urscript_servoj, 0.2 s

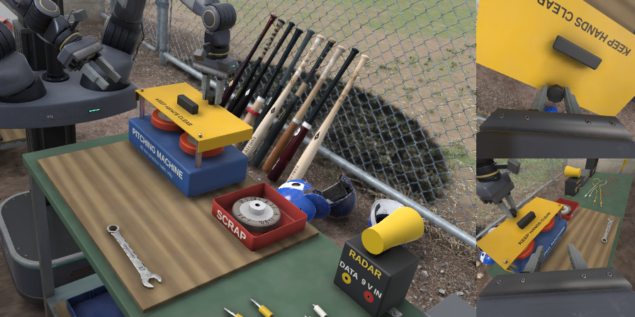R joints -24 14 3 123 72 -3 88, 467 3 262, 64 51 -57, 62 -78 -1, 48. L joints -29 39 -50 77 9 71 99, 531 275 204, 0 1 -100, -91 -41 0, 32. Torso joints 437. Base. Camera 1578 -410 736, -69 53 -50, 55 83 11
servoj([-0.4237, 0.2389, 0.0536, 2.1432, 1.2524, -0.0539, 1.5365]) # right
rq_move(144) # right
servoj([-0.5053, 0.6750, -0.8661, 1.3505, 0.1582, 1.2324, 1.7336]) # left
rq_move(181) # left
set_torso([0.437])
set_base([0.000, 0.000, 0.0000])

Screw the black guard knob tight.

servoj([-0.4249, 0.2390, 0.0523, 2.1429, 1.2535, -0.0538, 1.5357]) # right
servoj([-0.4359, 0.6382, -0.7415, 1.3456, 0.0789, 1.2310, 1.3148]) # left
rq_move(204) # left
set_base([0.000, 0.000, -0.0003])
